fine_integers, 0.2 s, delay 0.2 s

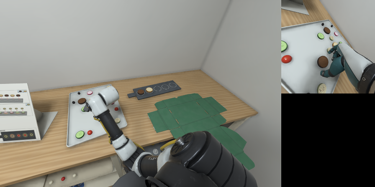R 516 -225 53, 0 0 -100, 100 -7 0, 50, tips 15 2 124, 15 91 126, 6 43 74, -10 40 66, -21 39 59. Base. Head -46 40. Camera 71 -64 586, 50 -55 -67, -72 -69 3
51584,-22501,5309,22919,21447,-28,5030,1496,191,12424,1496,9113,12552,615,4329,7407,-977,4005,6614,-2148,3923,5943,0,0,0,-8087,7012

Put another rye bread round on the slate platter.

52002,-22522,2094,22922,21452,-44,3803,1505,1148,12426,1500,8382,12551,616,4330,7418,-983,4011,6556,-2107,3905,5942,-5,7,2,-8080,7010
